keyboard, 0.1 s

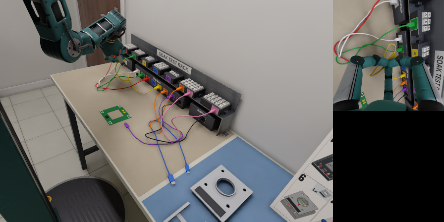R -186 422 937, 25 84 48, 96 -27 -4, 0, tips 0 -9 137, 5 3 135, -9 5 137. Base. Camera 554, 6 60 80, 100 -9 0

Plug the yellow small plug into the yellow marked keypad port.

> d16 f5 w6 i2 e5 l1 x1 middle 1 -1 -1
